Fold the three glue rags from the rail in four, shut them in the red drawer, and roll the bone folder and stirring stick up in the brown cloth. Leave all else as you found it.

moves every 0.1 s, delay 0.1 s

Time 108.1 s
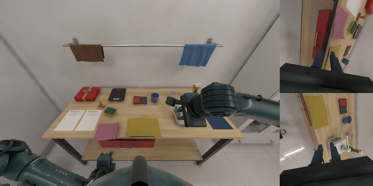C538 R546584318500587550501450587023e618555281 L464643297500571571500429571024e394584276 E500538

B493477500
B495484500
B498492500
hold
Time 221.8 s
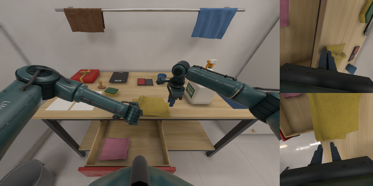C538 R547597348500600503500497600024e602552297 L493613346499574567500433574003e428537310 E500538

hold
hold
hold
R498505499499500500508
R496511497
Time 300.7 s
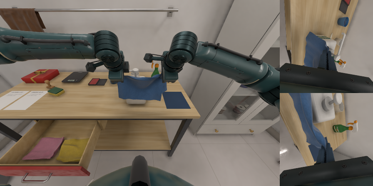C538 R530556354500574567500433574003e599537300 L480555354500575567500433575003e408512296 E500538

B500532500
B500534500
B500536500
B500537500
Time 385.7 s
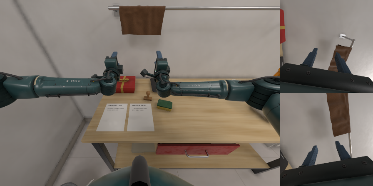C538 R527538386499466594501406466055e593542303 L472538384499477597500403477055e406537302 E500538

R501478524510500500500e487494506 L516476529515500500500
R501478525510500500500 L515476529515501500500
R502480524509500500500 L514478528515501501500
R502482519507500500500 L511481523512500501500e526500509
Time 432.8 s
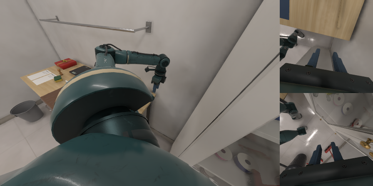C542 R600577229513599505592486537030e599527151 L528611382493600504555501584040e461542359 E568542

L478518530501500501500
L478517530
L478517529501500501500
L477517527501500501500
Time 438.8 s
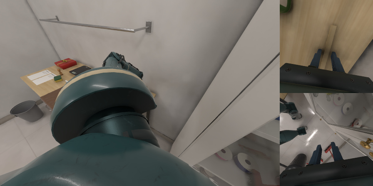C542 R600577229513599505592486537030e599527151 L499652412500600500543500590027e470550360 E568542

L500500500500500500495
hold
L500500500500500500495
hold
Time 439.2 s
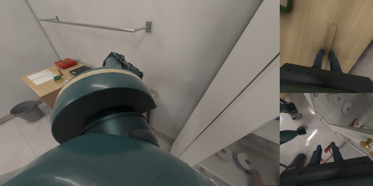C542 R600577229513599505592486537030e599527151 L499652412500600500543500590017e470550360 E568542

L500500500500500500495
hold
L500500500500500500495
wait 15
L500498500
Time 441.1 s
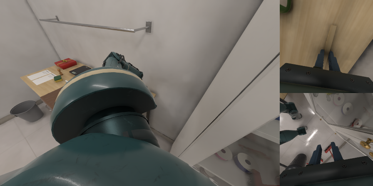C542 R600577229513599505592486537030e599527151 L499652412500600500543500590015e470550360 E568542

L500494500
L500490500
L500488500
L501488500
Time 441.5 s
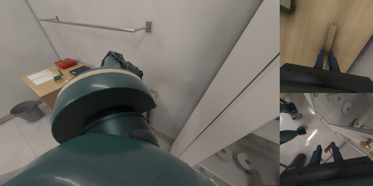C542 R600577229513599505592486537030e599527151 L499648411500600500543500590015e468548360 E568542

L500487500
L501488498
L501488498
L503489496
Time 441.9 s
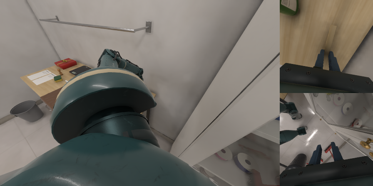C542 R600577229513599505592486537030e599527151 L500643411500600500543500590015e465546359 E568542

L504489494
L504489493
L505489492
L504491493
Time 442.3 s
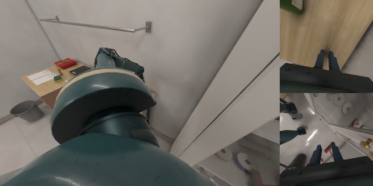C542 R600577229513599505592486537030e599527151 L501639408500600501543500590015e461544358 E568542

L503495494
L502498497
L501499499
hold
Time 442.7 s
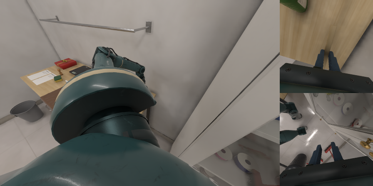C542 R600577229513599505592486537030e599527151 L502637407500600500543500590015e460543358 E568542

hold
L505497495
L510493490
L516488484500501500500
L520484479499502500500
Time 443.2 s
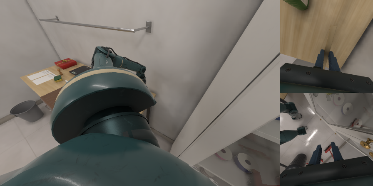C542 R600577229513599505592486537030e599527151 L505635404500600500543500590015e458543357 E568542

L523482476499503500500
L522481476500503500500
L522481476500502500500
L522480475499502500500
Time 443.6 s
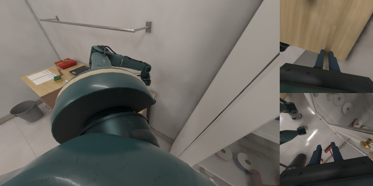C542 R600577229513599505592486537030e599526151 L514627394500600500547500589015e456541357 E568542

L521479474499502500500
L521478475500503500500
L521477475500503500500
L521477474499504500500
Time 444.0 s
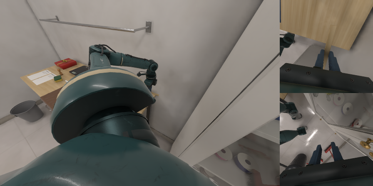C542 R600577229513599505592486537030e599527151 L523618384500600500550500587015e456541357 E568542

L520476474499505500500
L520475474500505500500
L520474473500505500500
L520474473499505500500
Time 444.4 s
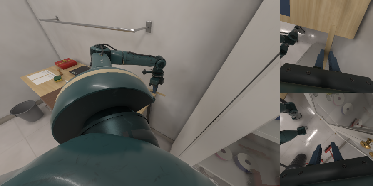C542 R600577229513599505592486537030e599527151 L531608372500600500555500583015e459541358 E568542

L519473473499505500500
L519472472500505500500
L519471471500505500500
L518470471500505500500
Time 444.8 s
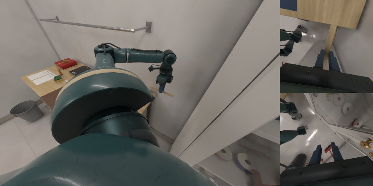C542 R600577229513599505592486537030e599527151 L539596361500600500561500579015e465541359 E568542

Re500501500 L518469472499505500500e521495505
L517470473499505500500
L514474477500504500500
L509482483
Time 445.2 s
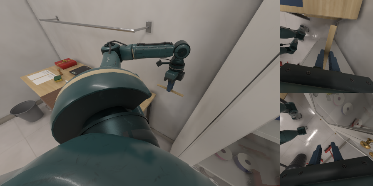C542 R600577229513599505592486537030e599527151 L546584349500600500567500574015e473539361 E568542

L505490491500501500500
hold
hold
hold
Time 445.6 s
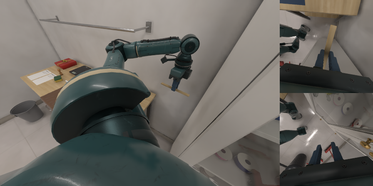C542 R600577229513599505592486537030e599527151 L548580346500600500568500574015e475539361 E568542

E494500
E476500
E449500
E417500
E387500
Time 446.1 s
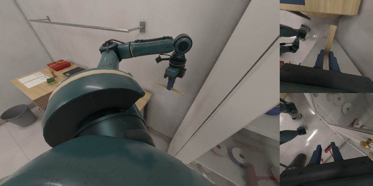C542 R600577240512599507587486547030e607527163 L534580351500600500559500581015e460539358 E561542

E362500
E345500
E336500
E335500
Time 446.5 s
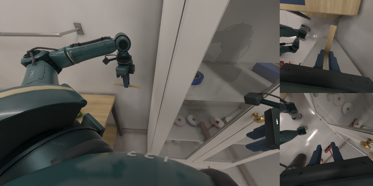C542 R578577292506599512548486587030e626527231 L463580349500600500506500600015e397539315 E528542

E344500
E361500
E386500
E416500
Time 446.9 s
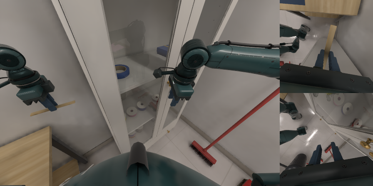C542 R525577326498599514486486598030e600527306 L398580302500600500444500583015e367539235 E491542

E450500
hold
hold
hold
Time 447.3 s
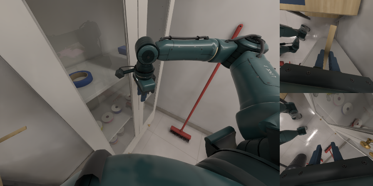C542 R502577328495599513464486592030e580527327 L385580277500600500427500568015e369539204 E478542

hold
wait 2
B499500501
B495499507
B486497518
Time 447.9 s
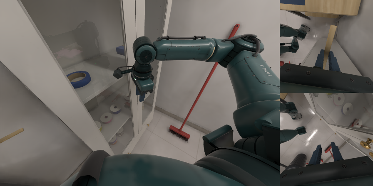C542 R502577328495599513463486592030e579527327 L385580276500600500427500568015e369538204 E478542

B475495532
B465493546
B456491557
B449489566
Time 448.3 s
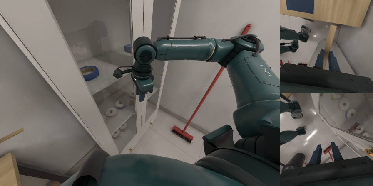C542 R502577328495599513463486592030e579527327 L385580276500600500427500568015e369539204 E478542

B444488572
B442487577
B441486578
B442486577
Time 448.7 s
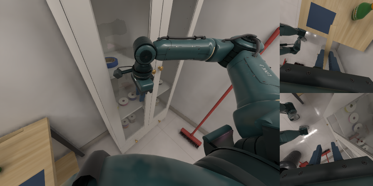C542 R502577328495599513463486592030e579527327 L385580276500600500427500568015e369539204 E478542

B444487574
L501500500499500500500 B448488568
B455490560
L500500501 B463492549
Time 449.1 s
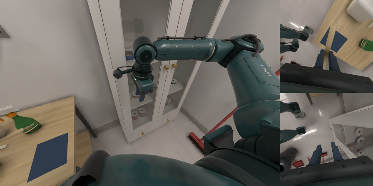C542 R502577329495599513463486592030e579527327 L385580276500600500427500568015e369539204 E478542

B472495537
B482497523
B493499510
B499501502
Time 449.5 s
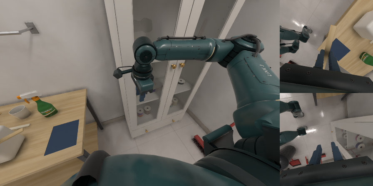C542 R502577329495599513463486592030e579527328 L385580276500600500427500568015e369539205 E478542

B501503499
B500506500
B500508500
B500511500
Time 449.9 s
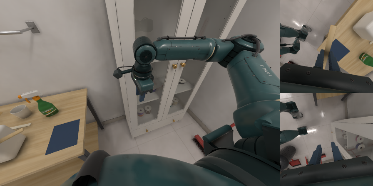C542 R502577328495599513463486592030e579527327 L385580276500600500427500568015e369539204 E478542

B500513500
B499515501
B499517501
B500520500
